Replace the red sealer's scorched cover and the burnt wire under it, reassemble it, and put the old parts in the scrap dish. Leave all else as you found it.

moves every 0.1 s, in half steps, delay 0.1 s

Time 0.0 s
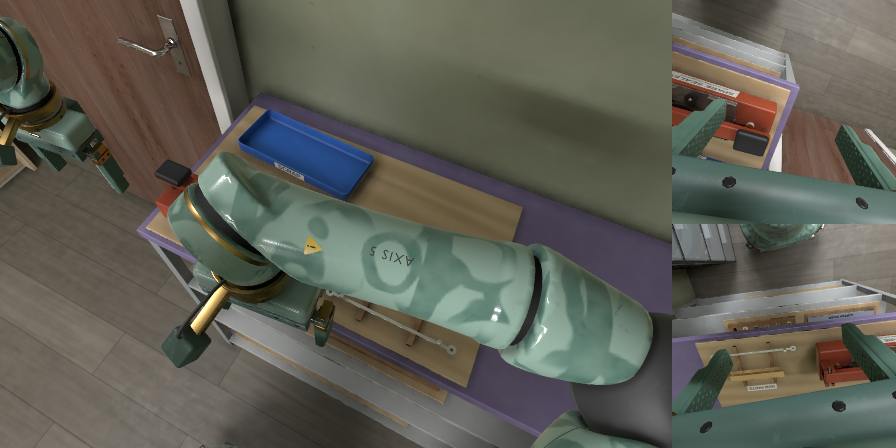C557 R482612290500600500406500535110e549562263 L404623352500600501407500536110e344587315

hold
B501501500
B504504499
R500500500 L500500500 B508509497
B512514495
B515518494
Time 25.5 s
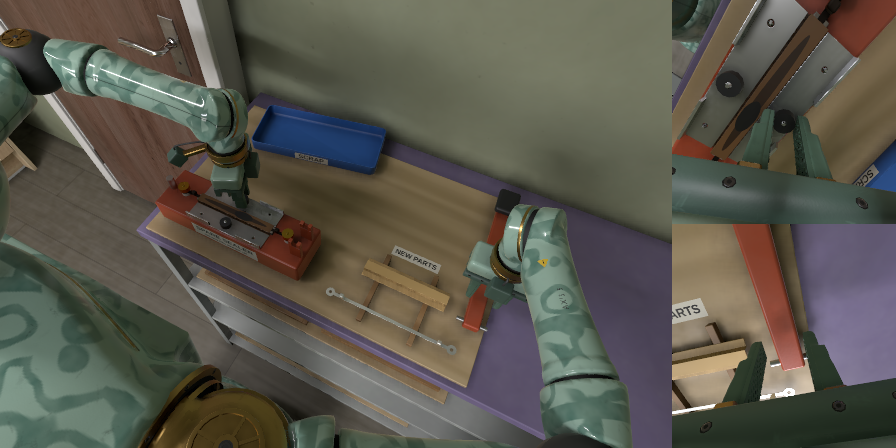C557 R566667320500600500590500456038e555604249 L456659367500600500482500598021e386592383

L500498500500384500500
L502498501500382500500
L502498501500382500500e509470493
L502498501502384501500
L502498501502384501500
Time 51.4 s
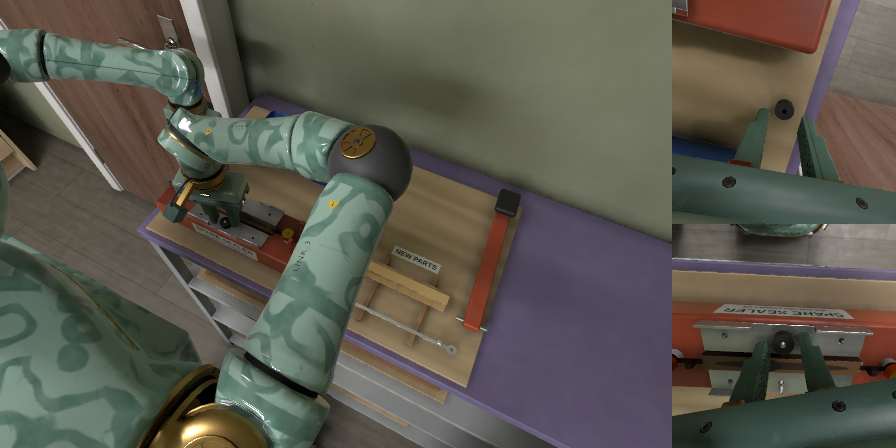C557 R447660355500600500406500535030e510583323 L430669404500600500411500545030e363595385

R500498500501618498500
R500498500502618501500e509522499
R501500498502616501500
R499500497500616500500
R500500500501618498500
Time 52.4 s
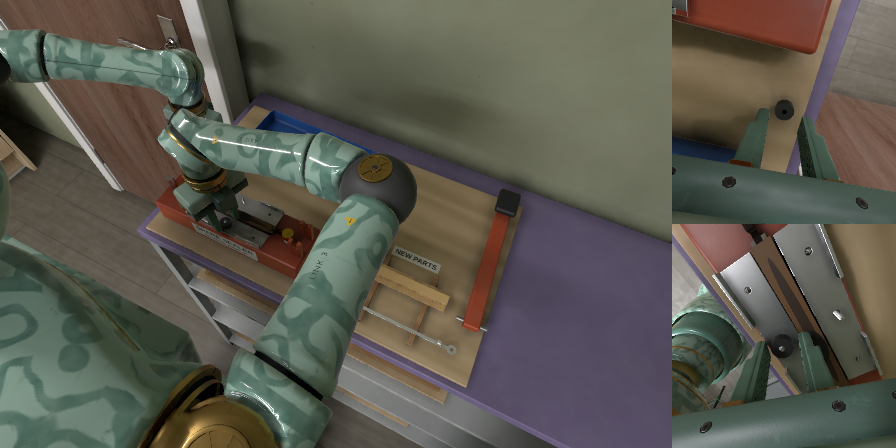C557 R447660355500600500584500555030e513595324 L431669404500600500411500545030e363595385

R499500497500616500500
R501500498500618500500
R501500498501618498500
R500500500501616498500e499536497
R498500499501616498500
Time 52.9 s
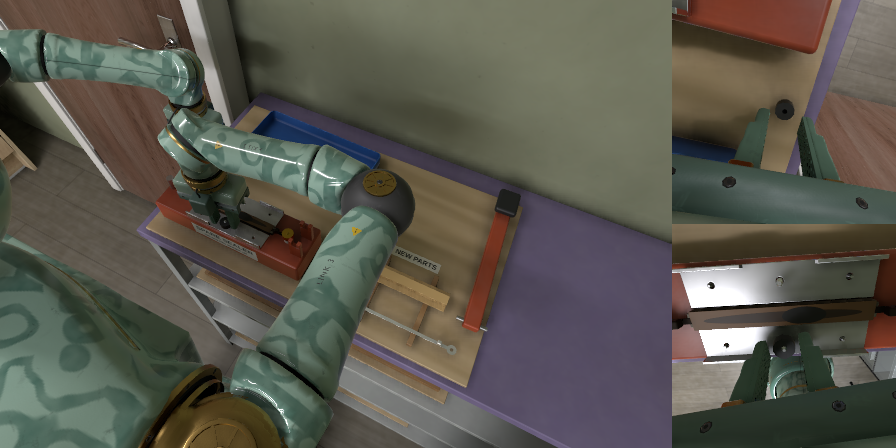C557 R447660354500600500587500451030e513604323 L430669404500600500411500545030e363595385

R501500498501618498500
R501500498503618499500
R501498498503616499500
R499498497500616500500
R499500497500616500500
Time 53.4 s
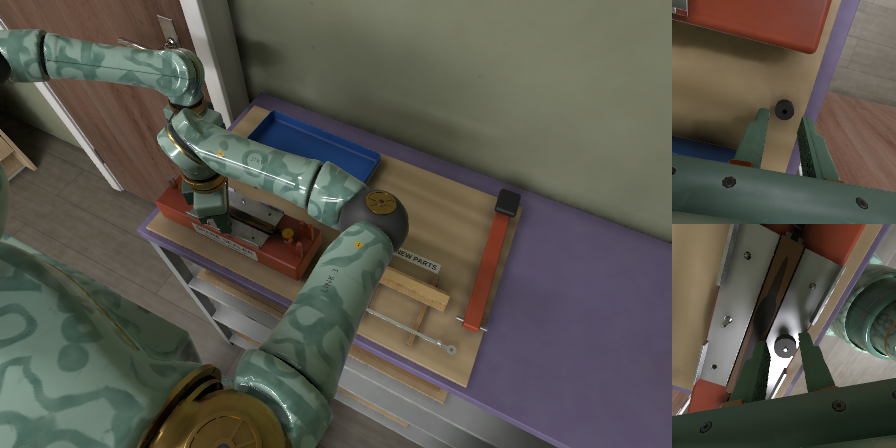C557 R447660354500600500496500400030e512613322 L430669404500600500411500545030e363595385

R498502499501608498500
R498500499501568498500
R498498499500524500470
hold
hold
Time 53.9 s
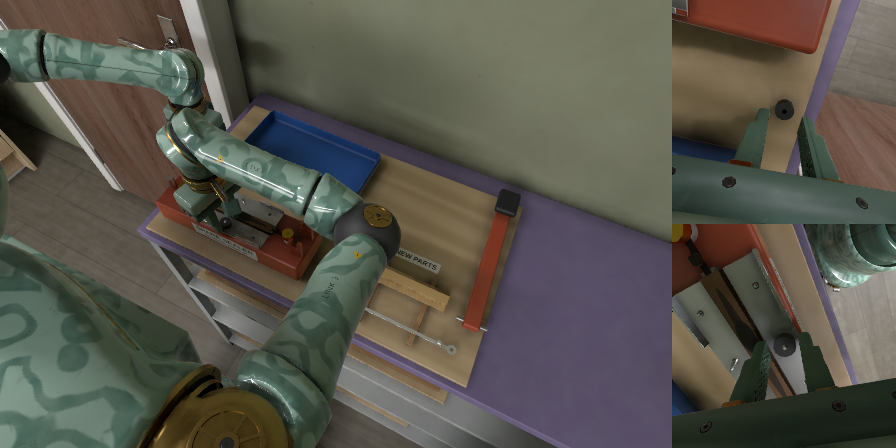C557 R447660354500600500437500422021e511617322 L430669404500600500411500545030e363595385

hold
R500500500500492500500
R500500500500452500500e504492502
R502500501500406500500
R502500501500386500500
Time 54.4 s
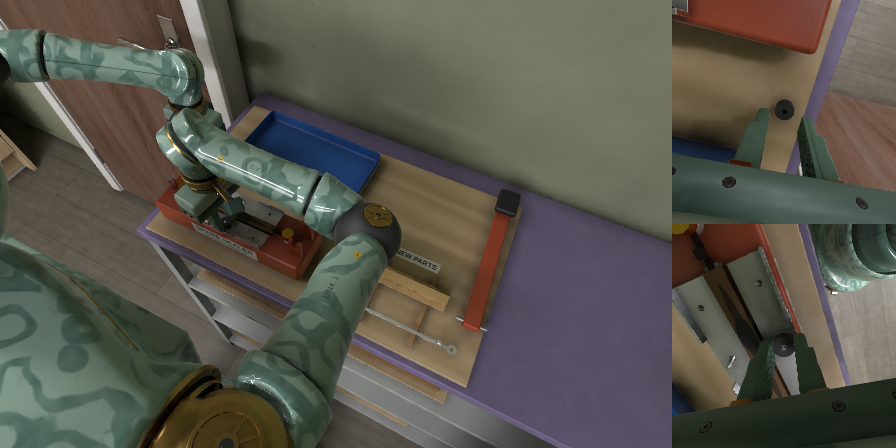C557 R447660354500600500459500409021e512614322 L430669404500600500411500545030e363595385

R502500501500384500500
R502500501500384500500
R502500501500382500500
R502498501500382500500
R501498503500384500500e498470504
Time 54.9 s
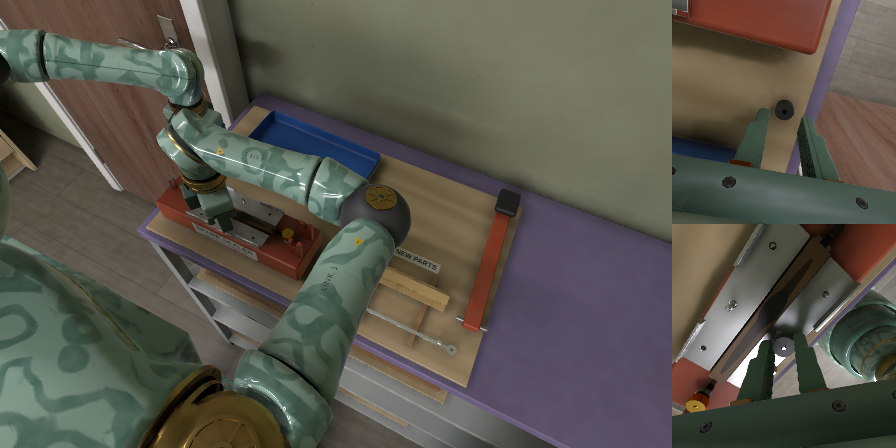C557 R447660354500600500562500422021e513604323 L430669404500600500411500545030e363595385

R501498503500384500500
R501498503500382500500
R501498503502382501500
R501498503502382501500
R501498503502382501500
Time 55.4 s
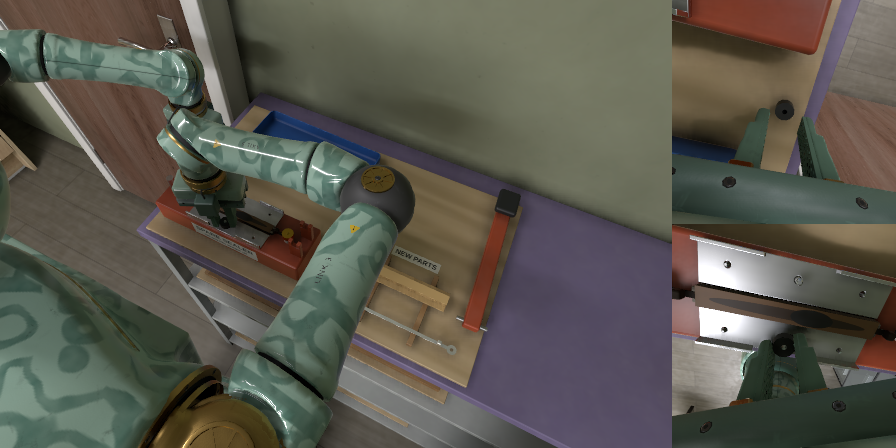C557 R447660354500600499600500508021e513598323 L430669404500600500411500545030e363595385

R500498504500382500500
R500498504500384500500
R500498504502382501500
R498498504502382501500e496484500
R499498502500382500500
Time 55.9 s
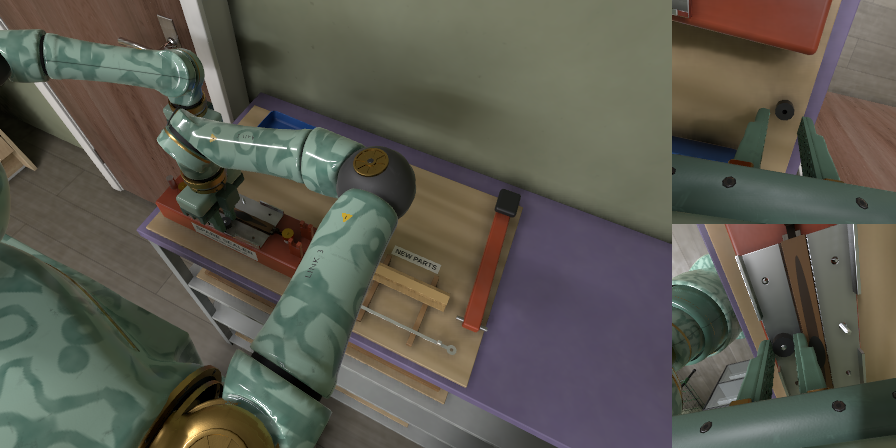C557 R447660354500600500527500596021e512589324 L430669404500600500411500545030e363595385

R499498502500382500500
R499498502499382502500
R499498502500384500500
R499498502500384500500
R499498502500382500500
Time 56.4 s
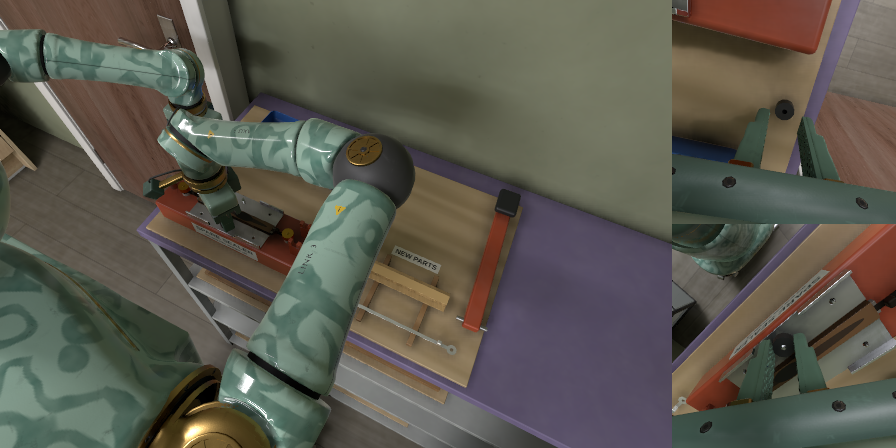C557 R447660354500600500427500568021e510584324 L430669404500600500411500545030e363595385

R499498502500390500500
R499498502500432500500
R499498502500476500500
hold
hold
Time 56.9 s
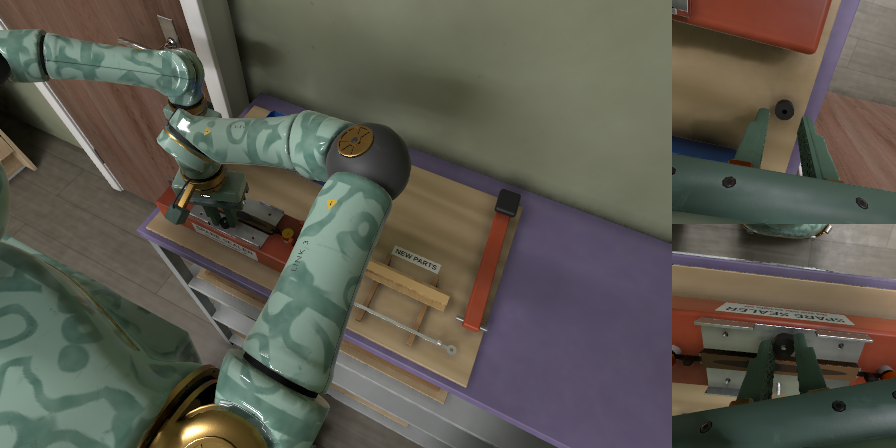C557 R447660354500600499401500512021e509582324 L430669404500600500411500545030e363595385

R501498503502500501510
R501498503502500501509
R500498500
hold
R498498499500508500500
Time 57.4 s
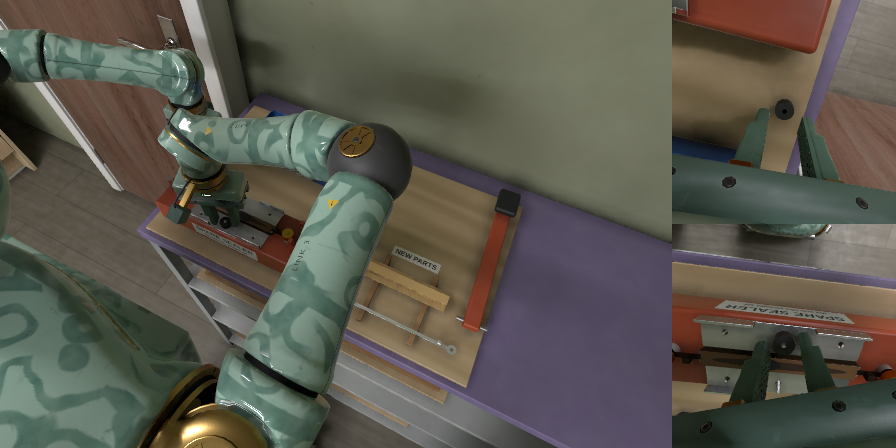C557 R447660354500600500401500512030e509582323 L430669404500600500411500545030e363595385

R500500500500548500500
R501500498500592500500
R501500498501612498500
R499500497501616498500e506520500
R498500499502618501500
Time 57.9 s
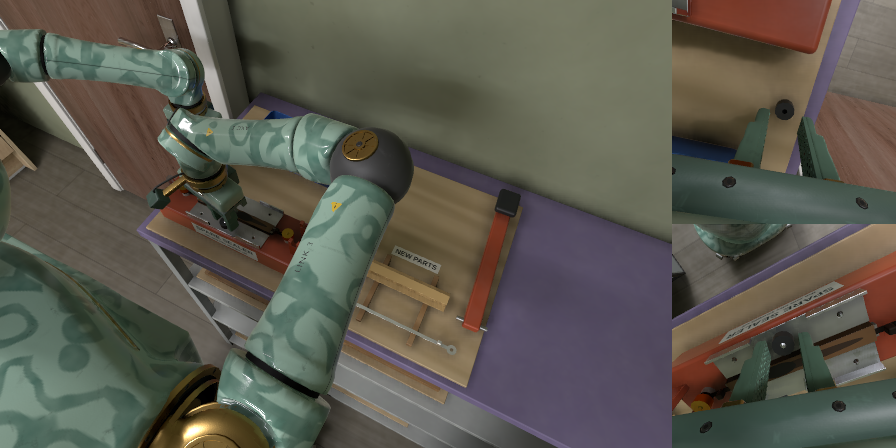C557 R447660354500600500438500579030e510585324 L430669404500600500411500545030e363594385

R500500500502618501500
R501500498500618500500
R501498498500618500500
R498498499501616498500
R498500499501616498500e504528502
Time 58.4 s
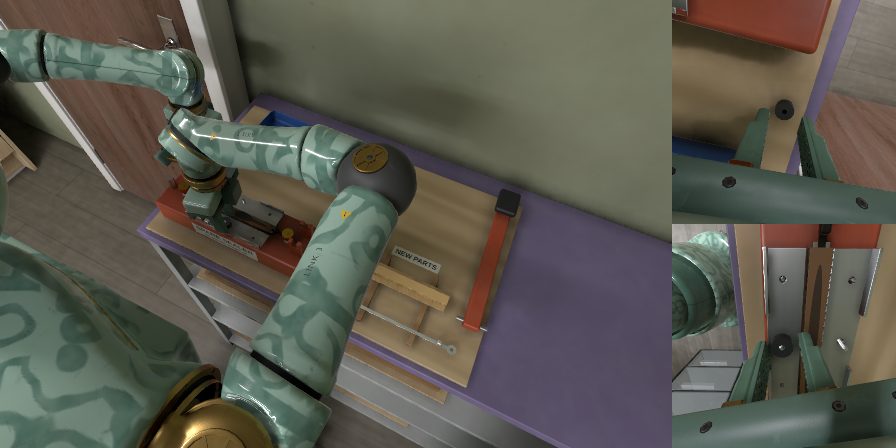C557 R447660355500600500542500591030e512590324 L430669404500600500411500545030e363594385

R499500497501616498500
R501500498500618500500
R501500498503618499500
R501500498503616499500
R498500499501616498500
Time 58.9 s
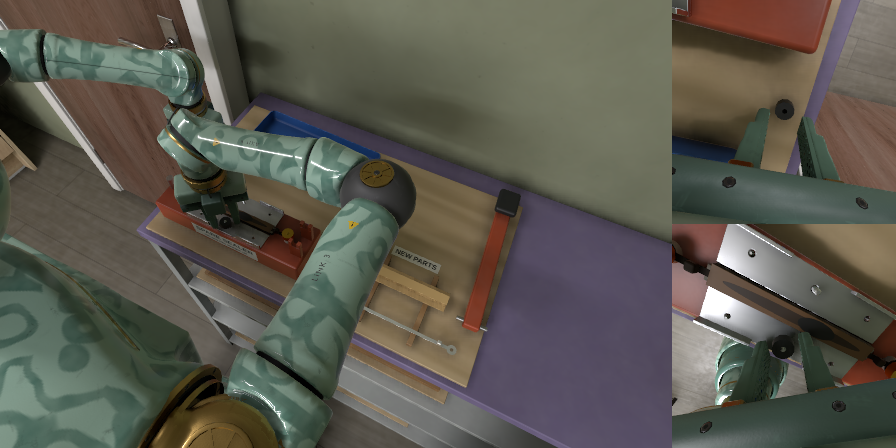C557 R447660354500600500600500503030e513598323 L430669404500600500411500545030e363595385

R498500499500616500500
R500500500500616500500e502538496
R501498498501616498500
R501500498501616498500
R498500499503616499500
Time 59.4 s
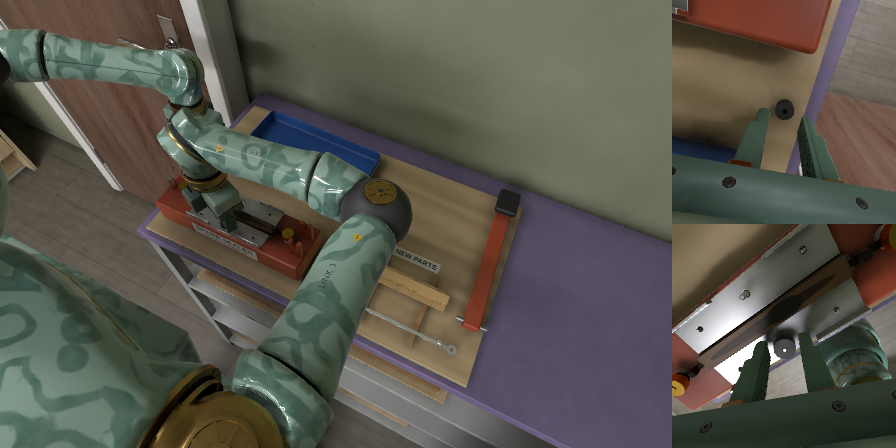C557 R447660354500600500549500413030e513606323 L430669404500600500411500545030e363594385

R498500499503616499500
R499500497500618500500
R501500498500616500500
R501500498501608498500
R498500499501568498500
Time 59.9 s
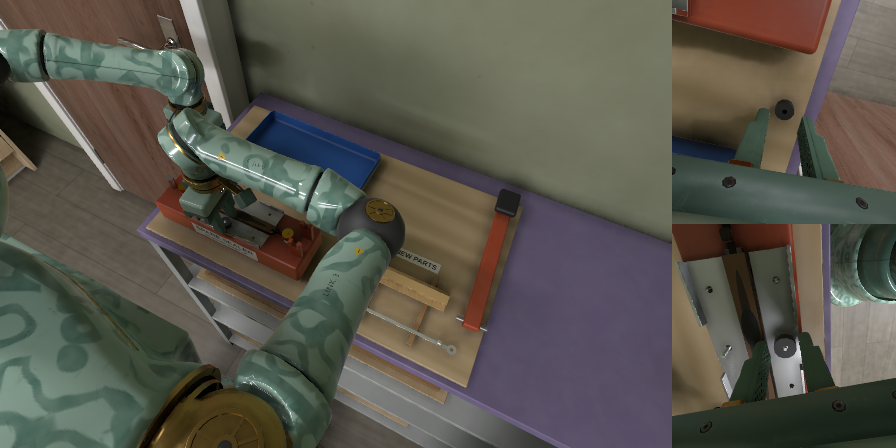C557 R448660354500600500447500415030e512615322 L430669404500600500411500545030e363594385

R498500499500526500470
hold
hold
hold
R500498500500490500500
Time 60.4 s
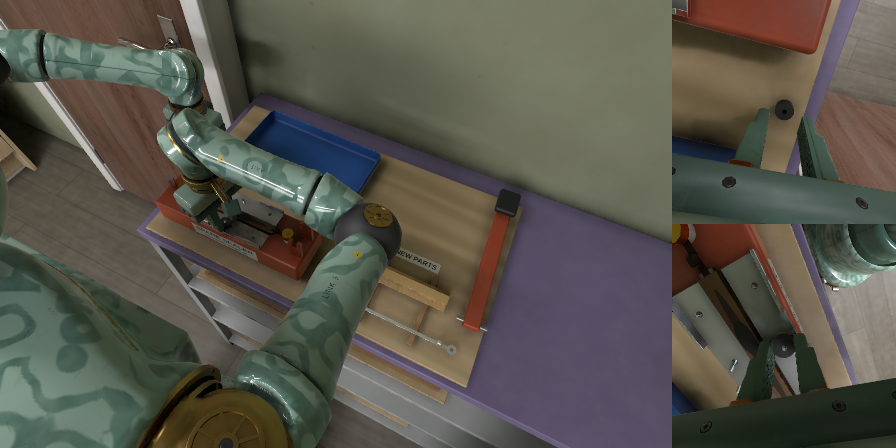C557 R447660354500600500437500422021e511616321 L430669404500600500411500545030e363594385

R500498500500450500500e503490503
R500498500500408500500
R502498501500388500500
R502498501500382500500
R502498501500382500500
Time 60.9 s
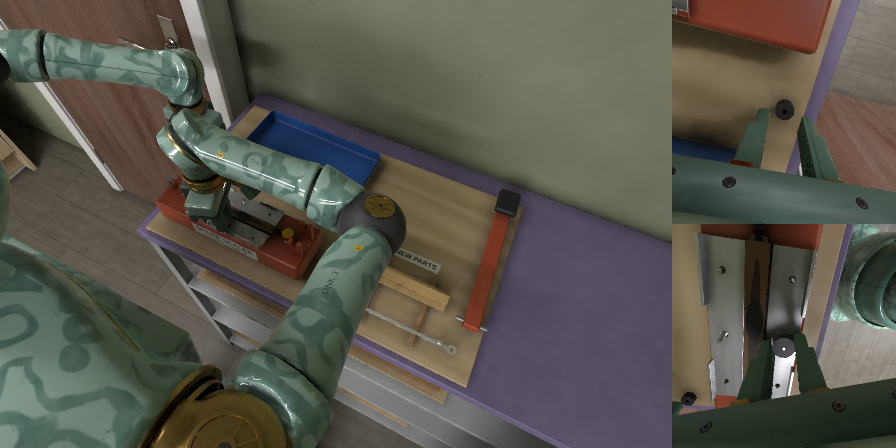C557 R447660354500600500512500401021e513610323 L430669404500600500411500545030e363595385

R502498501500384500500
R502498501500384500500
R501498503500382500500
R501498503500382500500e499470502
R501498503500382500500
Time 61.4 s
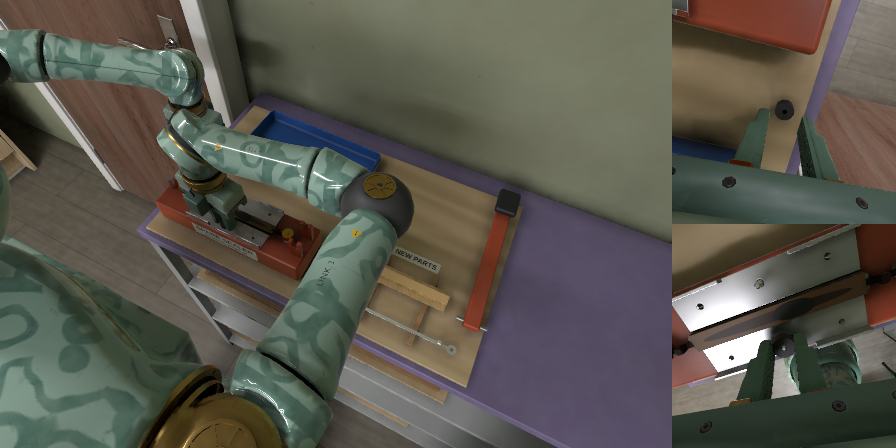C557 R447661354500600499594500465021e513601323 L430669404500600500411500545030e363595385

R501498503500382500500
R501498503502382501500
R501498503502382501500
R501498503500382500500
R501498503500382500500
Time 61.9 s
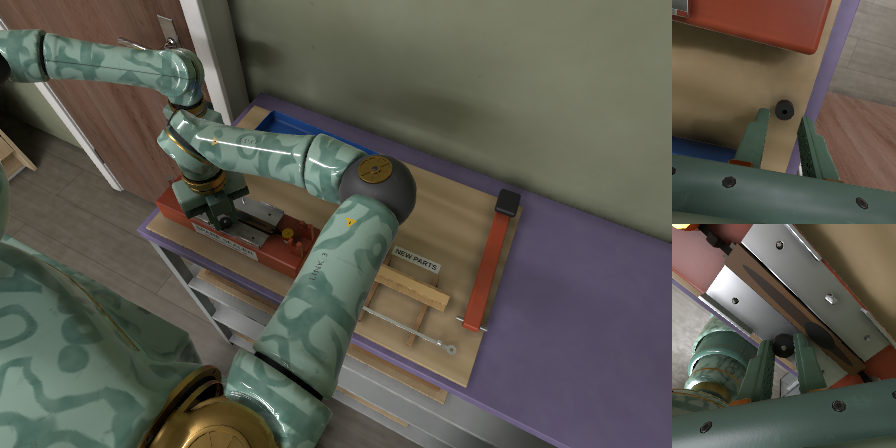C557 R447661354500600500574500568021e512592324 L430669404500600500411500545030e363595385

R501498503500382500500
R499496502500382500500e496482500
R499496502500384500500
R499496502499382502500
R499496502499380502500
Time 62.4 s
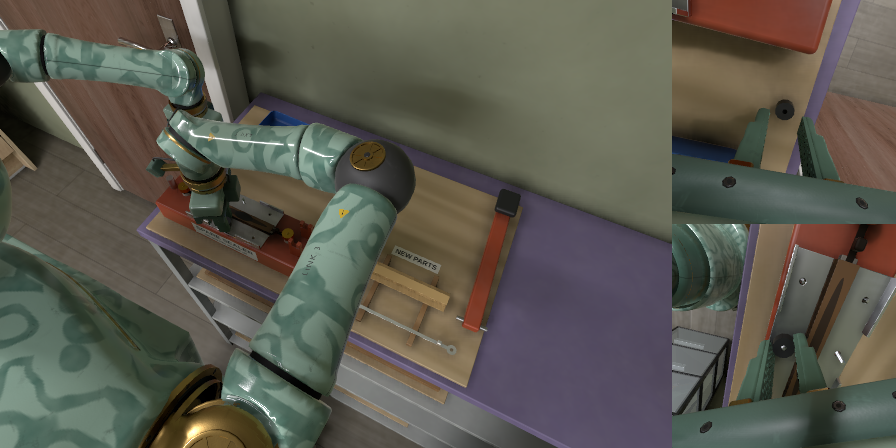C557 R447661354500600500474500596021e511587324 L430669404500600500411500545030e363595385

R499496502500382500500
R499496502500382500500
R499496502500382500500
R499496502500390500500
R499496502500432500500
